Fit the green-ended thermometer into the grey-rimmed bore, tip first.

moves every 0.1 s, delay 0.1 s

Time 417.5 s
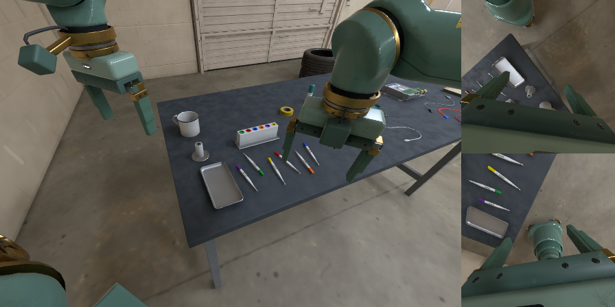C543 R541565312500600500589500454110e593515261 L449551328500600499411501546110e391491285

hold
L499500500
L497500502500498499500
R500499499 L494500505500494497500
L491502509501491495500e488515500
L487504512501488494500e484522502
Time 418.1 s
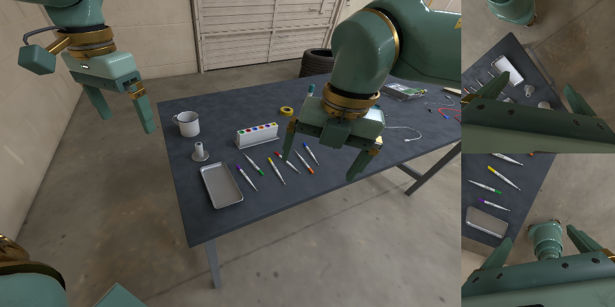C543 R541565312500600500589500454110e593515261 L447552329502600499409502542110e389492285

L484507514499485493500e481527502
L483511517498483491500e481533503
L484516519497481490500e481540505
L486522520496480490500e483545508
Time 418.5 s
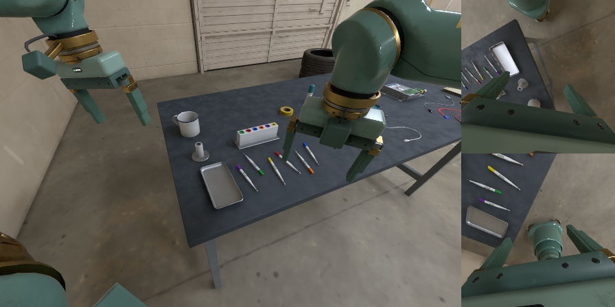C543 R541565312500600500589500454110e593515261 L441555336514599500403514522110e381504286

L490529520494479491500e487550512
L497535520492480491500e493555517
L506541520490481492500e500557521
R500500500 L517544519489483493500e509555526
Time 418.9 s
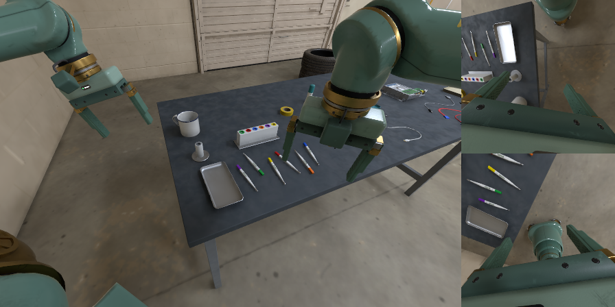C543 R541565312500600500589500454110e593515261 L437567345529596497405529490110e376526291

L529545518488485495500e520554532
L540545516487487498500e529550535
L552541514489490501500e538542537
L560536510491493504500e546534538
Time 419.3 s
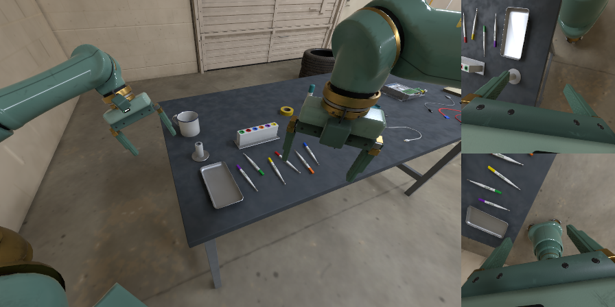C543 R541565312500600500589500454110e593515261 L449586353538592487413531463110e384549304

L565528506493495507500e552525537
L567521504496497509500e557516535
L566514502500498511500e560507531
L564508500503499512500e560499526
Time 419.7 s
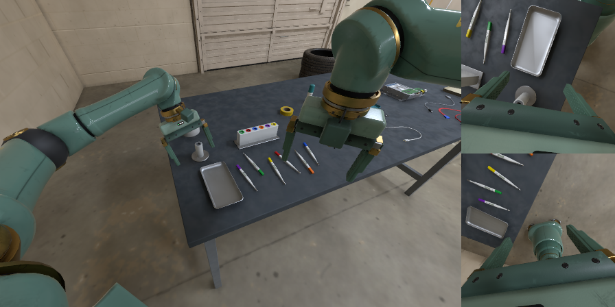C543 R541565312500600500589500454110e593515261 L477599356530593479413517453110e406561320

L559502499506499513500e559492522
L554497499509499513500e556488517
L547493499511499512500e551485511
L541490500512499510500e546483507
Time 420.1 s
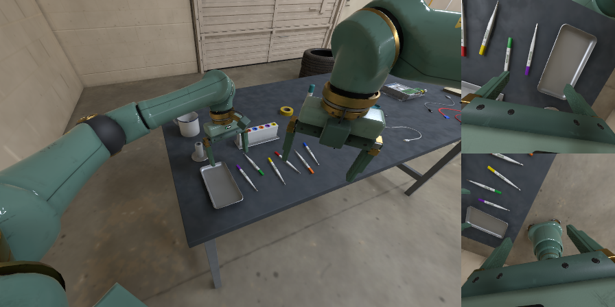C543 R541565312500600500589500454110e593515261 L503601356511598486412503452110e433558330

L534488500513499509500e539482504
L528489500512499507500e534484502
L522490500510499505500
L515491500508499504500
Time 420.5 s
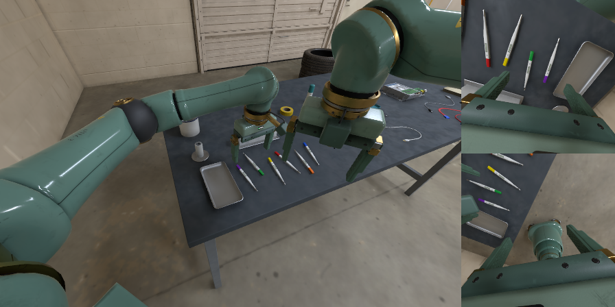C543 R541565312500600500589500454110e593515261 L518597356497600504413499451110e451551332

L509494500505499503500
L504497500503500501500
L501499500
hold
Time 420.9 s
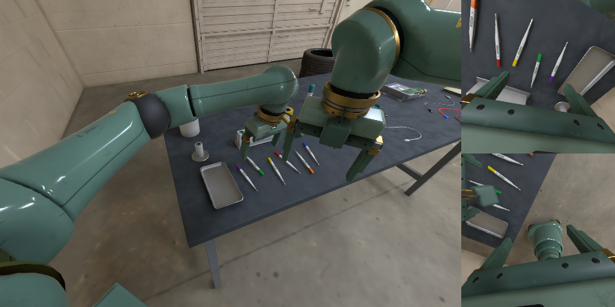C543 R541565312500600500589500454110e593515261 L523594356493599512413500450110e457548332

hold
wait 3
L499499499
hold
L500499499
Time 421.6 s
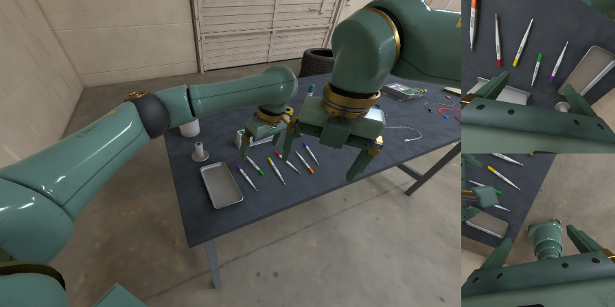C543 R541565312500600500589500454110e593515261 L523594356493599512413500450110e456548332

L500499499
hold
L500501500500500500460
L499512502500501500460
L499525504500502500460
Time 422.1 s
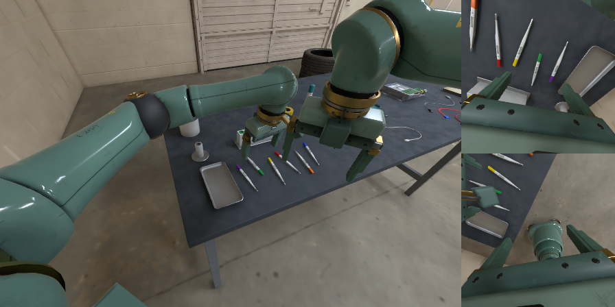C543 R541565312500600500589500454110e593515261 L523595356493599512413500450087e457548332

L499532505500502500460
L499532504500502500465
L499526502
L500518500
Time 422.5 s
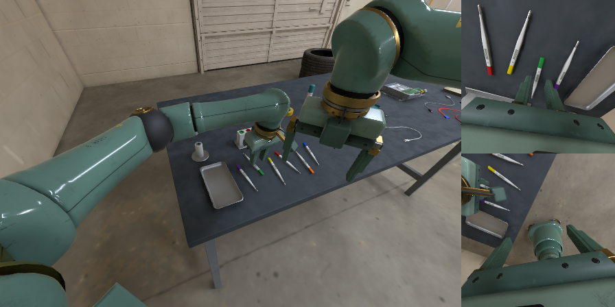C543 R541565312500600500589500454110e593515261 L523609358493599512412499453027e457556330

L500510500
hold
hold
hold
L500499499
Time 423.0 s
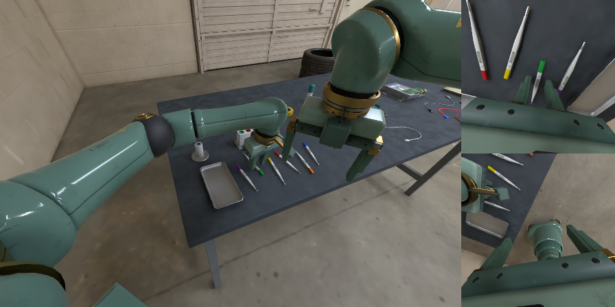C543 R541565312500600500589500454110e593515261 L523612359493599512412500453027e457559330

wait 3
L500501499
L500503499
L500503500
L499503500
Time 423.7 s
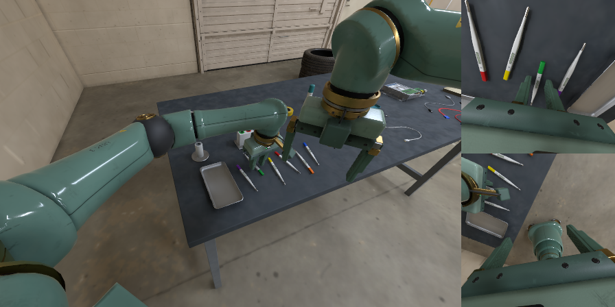C543 R541565312500600500589500454110e593515261 L523613358493599512412500453027e457559330

L499503499
L500504499
L500504500
L500503500
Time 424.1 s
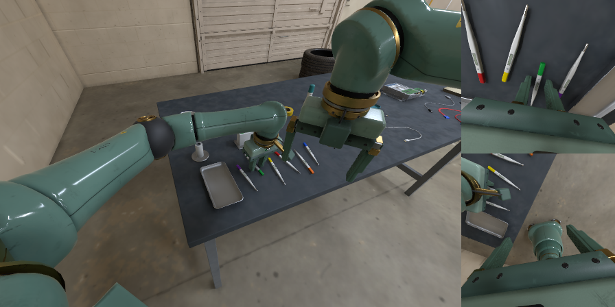C543 R541565312500600500589500454110e593515261 L523615358493599512412500453027e457560329

L500503499
L500499500
L500499499
hold
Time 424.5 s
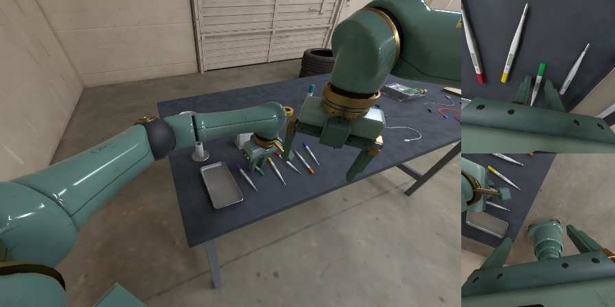C543 R541565312500600500589500454110e593515261 L523615359494599512412500453027e457560329

hold
hold
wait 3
L500498500500500500472
hold
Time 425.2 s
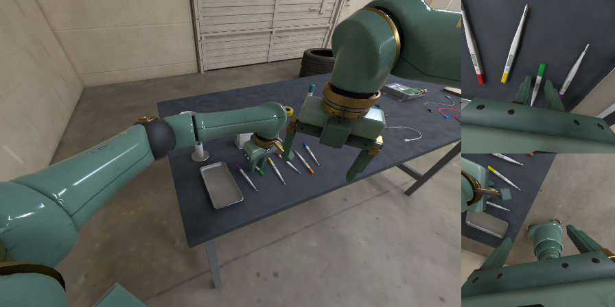C543 R541565312500600500589500454110e593515261 L523615358493599512412500453027e457560329

hold
L499499499
hold
hold
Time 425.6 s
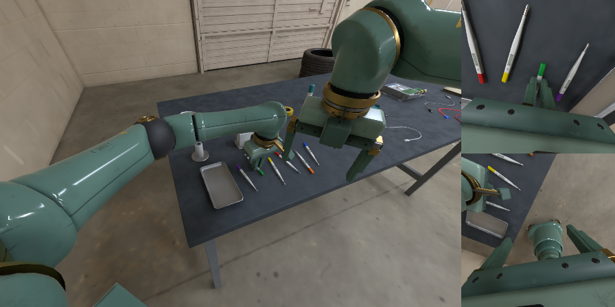C543 R541565312500600500589500454110e593515261 L523615358493599512412500453008e457560329

hold
L499486499498498498500
L496473499496496495500
L484470499493494491500
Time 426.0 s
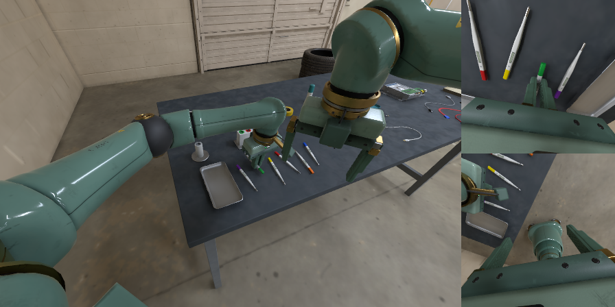C543 R541565312500600500589500454110e593515261 L522611358496599510413501451008e456559330

L471474500490492489500
L462479500488491488500
L459482501488491487500
L461480500489491487500
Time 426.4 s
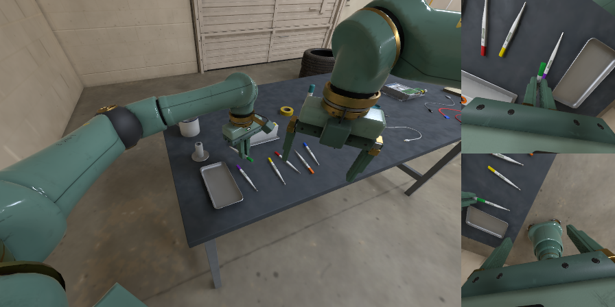C543 R541565312500600500589500454110e593515261 L512601358509600498419506442008e440555332

L463476500489491487500
L465473501488491487500
L467472501488491487500
L469474501489491488500
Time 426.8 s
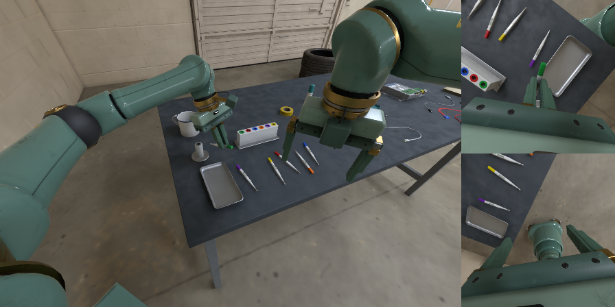C543 R541565312500600500589500454110e593515261 L494590359532593483430511429008e419553328

L470477501489490488500
L472483500489490487500
L475489500489491487500
L477491501489491487500
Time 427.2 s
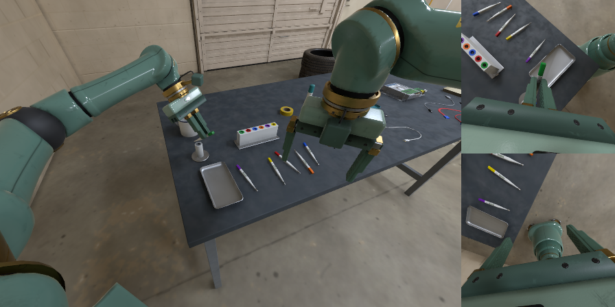C543 R541565312500600500589500454110e593515261 L481581360552581474444510418008e405551322

L478492501489491487500
L480493501489491487500
L482494501489491488500
L486494501490492489500e489507489
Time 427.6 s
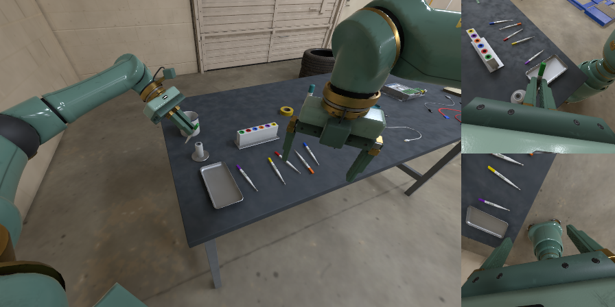C543 R541565312500600500589500454110e593515261 L472578360570565470457505410008e396551316

L489495500491493489500e495521491
L490495500491493489500e499533490
L490496501490492489500e503538489
L492497501489492488500e507538489
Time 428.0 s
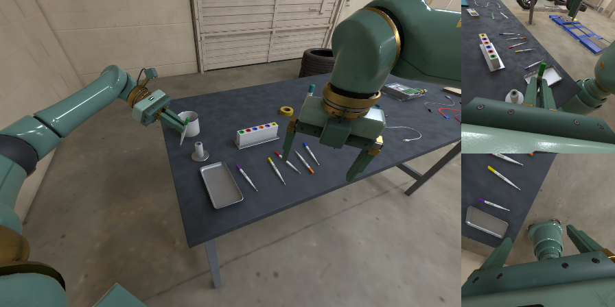C543 R541565312500600500589500454110e593515261 L467575361583547471468498405008e393559311

L493498500490492488500e507534489
L494498500492493490500e506527490
L495498500493494492500e505520492
L497498500495497495500e505513495
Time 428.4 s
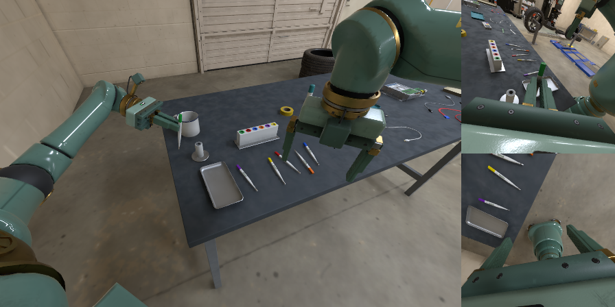C543 R541565312500600500589500454110e593515261 L463575362593529476478489403008e395573306

L499499500498499498500
hold
hold
hold
hold
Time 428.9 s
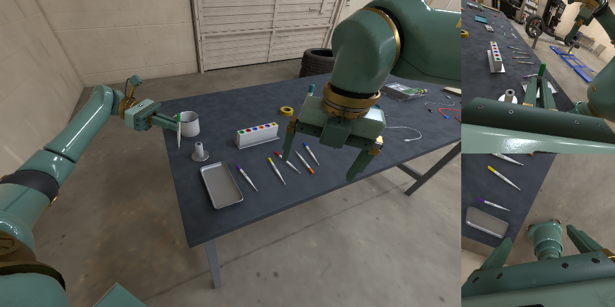C543 R541565312500600500589500454110e593515261 L463574362594526477480486403008e396576305

hold
hold
L501499499
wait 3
L509500509503500496500
L519500519506500492500
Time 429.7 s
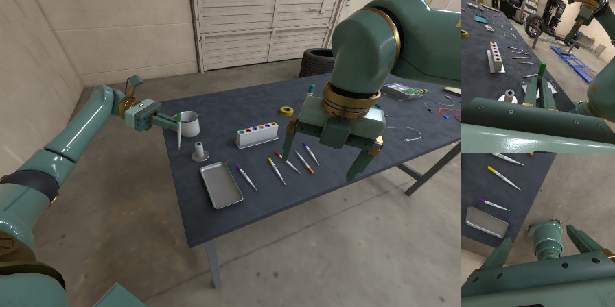C543 R541565312500600500589500454110e593515261 L464574362594525477480487403008e397576305

L523501525507500491500
L522503524507499491500
L515506515505499494500
L507509505
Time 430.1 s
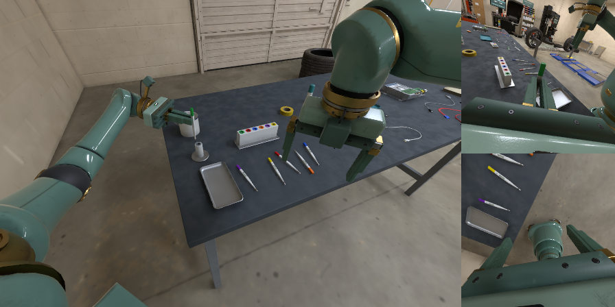C543 R541565312500600500589500454110e593515261 L473575372597514479478499402008e409579312

hold
L500502500
hold
hold
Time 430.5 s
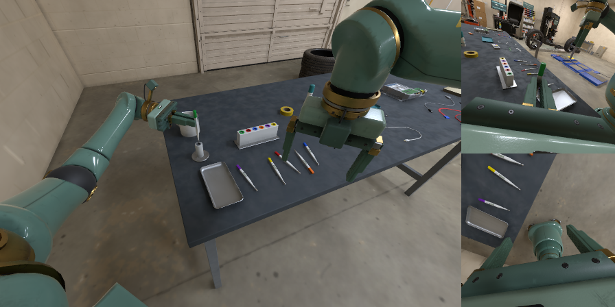C543 R541565312500600500589500454110e593515261 L474578373597514479479500402008e411581313

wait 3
L499499499
hold
L499499500
hold
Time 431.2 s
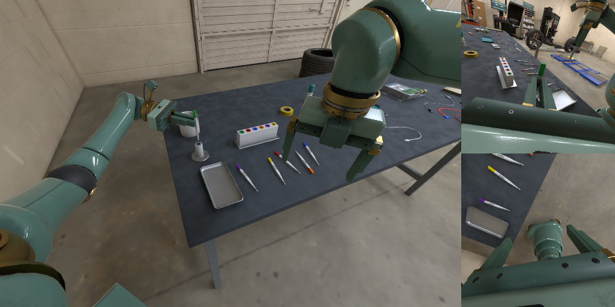C543 R541565312500600500589500454110e593515261 L474578373597514479479500402008e411581313

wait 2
L499500499
L498503499
L498505499
L500505499
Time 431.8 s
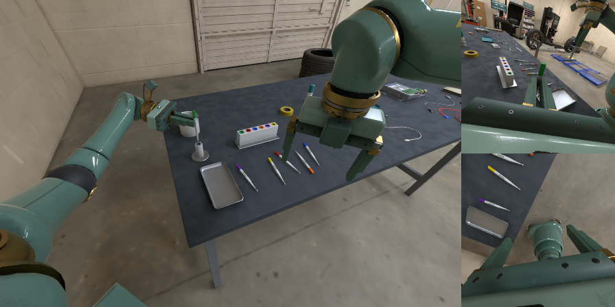C543 R541565312500600500589500454110e593515261 L473578373597514479479500402008e411581313

L500505499
L500505499
L500505499
L500505499
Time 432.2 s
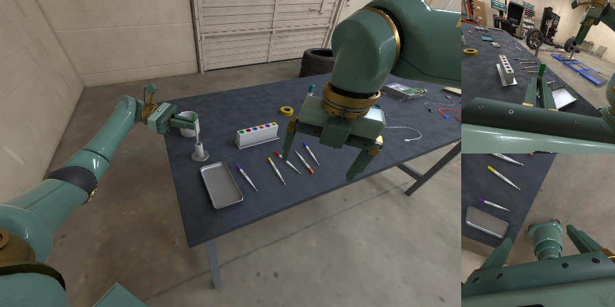C543 R541565312500600500589500454110e593515261 L473581373597514479479500402008e411581312

L500505499
L500505499
L500505499
L500505500
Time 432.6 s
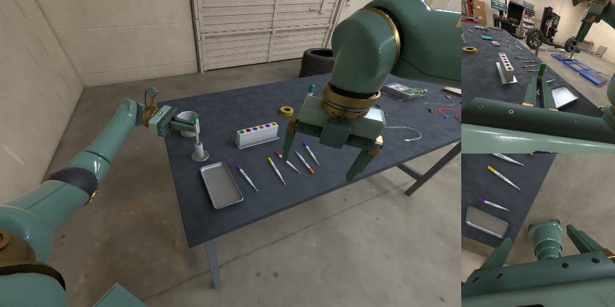C543 R541565312500600500589500454110e593515261 L473583373597514479479500402008e411582312

L500505500
L500505499
L500505499
L500505499
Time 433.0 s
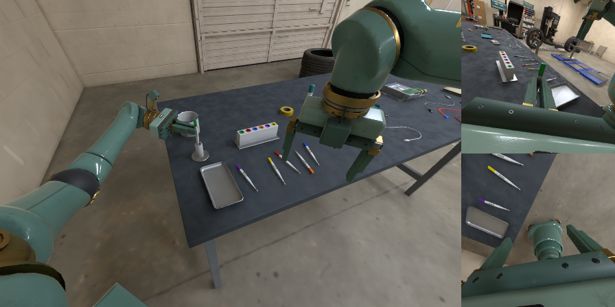C543 R541565312500600500589500454110e593515261 L473586373597514479479500402008e412583312

L500505499e505503500
L499505500e505503500
L500505500
L500505499
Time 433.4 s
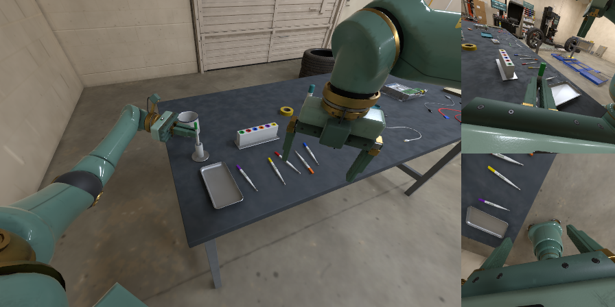C543 R541565312500600500589500454110e593515261 L473588373597514479479500402008e414584312

L500505499
L500505499
L500505499
L500505499
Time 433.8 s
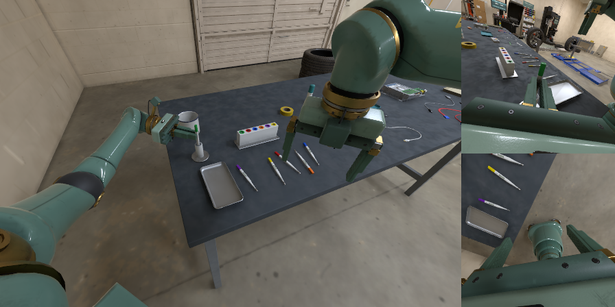C543 R541565312500600500589500454110e593515261 L473591373597514479479500402008e414585312

L500505499
L500505499
L500505499
L500499499
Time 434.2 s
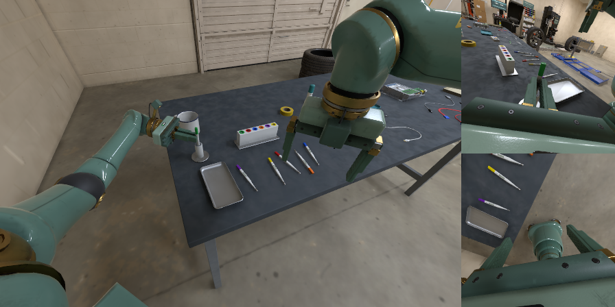C543 R541565312500600500589500454110e593515261 L473593373597514479479500402008e415585312

hold
L500499500
hold
hold
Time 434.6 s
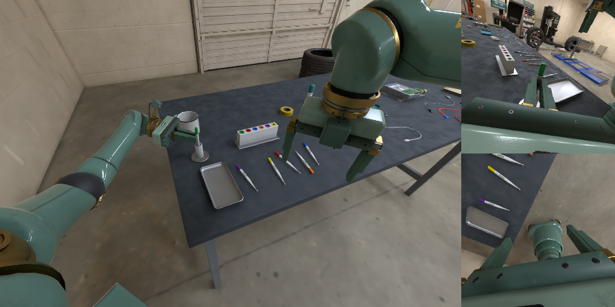C543 R541565312500600500589500454110e593515261 L473593373597514479479500402008e414585312

hold
L500499500500500500516
hold
hold
hold
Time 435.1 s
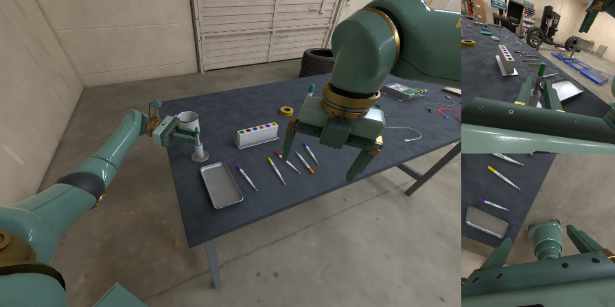C543 R541565312500600500589500454110e593515261 L473593373597514479479500402024e415585312

L500499499500500500516
hold
L498499500
L490497501
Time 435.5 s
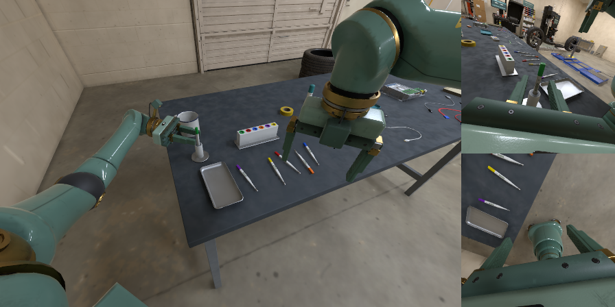C543 R541565312500600500589500454110e593515261 L473593373597514479479500402040e415585312

L481494503500500500510
L472487505e495488506
L468481506500500500506e498487508
L472479505e502490509
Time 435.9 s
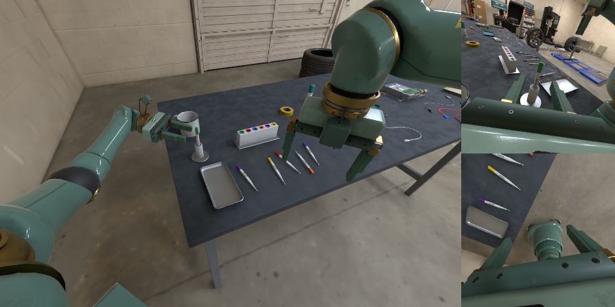C543 R541565312500600500589500454110e593515261 L464589375597514480479500402056e413582313

L480481503500501500500e508493509
L489489501e507496506
L497496500
hold
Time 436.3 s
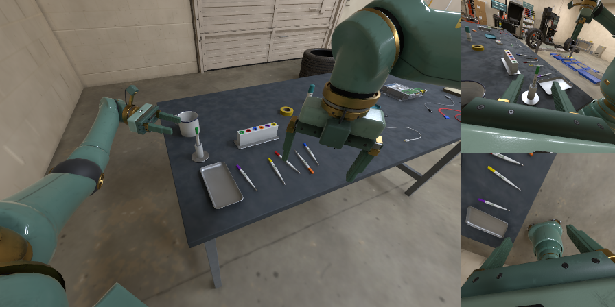C543 R541565312500600500589500454110e593515261 L456583377597514479479500402056e414578316

hold
hold
hold
hold
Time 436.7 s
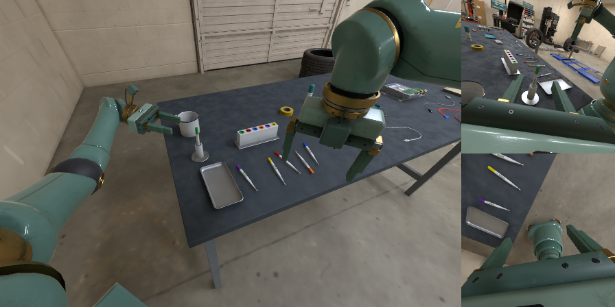C543 R541565312500600500589500454110e593515261 L456583377597514479479500402056e415578316

hold
hold
hold
hold
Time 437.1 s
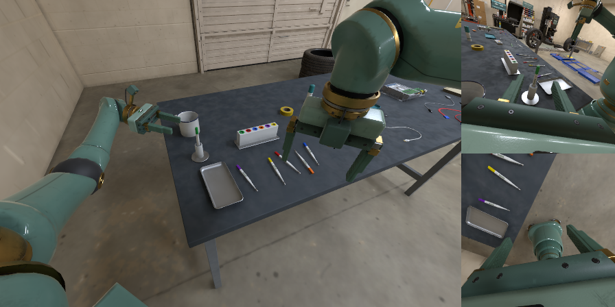C543 R541565312500600500589500454110e593515261 L456583377597514479479500402056e415578316

done
